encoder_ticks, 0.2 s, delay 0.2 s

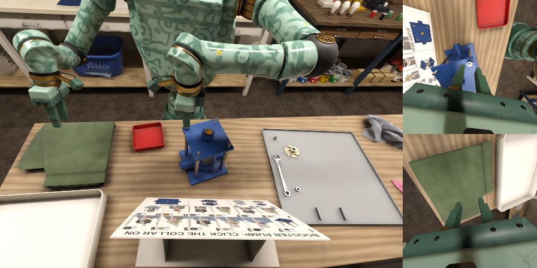R joints 22 35 -9 122 160 142 -134, 446 -316 171, 34 -2 -94, 91 25 32, 38. L joints 93 29 -90 111 124 -110 -153, 406 89 227, -2 1 -100, -100 -1 2, 24. Torso joints 388. Base. Camera 770 148 660, -59 -2 -81, -14 99 8
2302,2447,1948,3440,3866,3660,524,38,3105,2379,1021,3305,3460,802,312,24,388,0,0,2048

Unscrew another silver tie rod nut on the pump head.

2301,2446,1949,3441,3867,3660,523,38,3098,2379,1025,3306,3447,805,302,24,388,0,0,2048
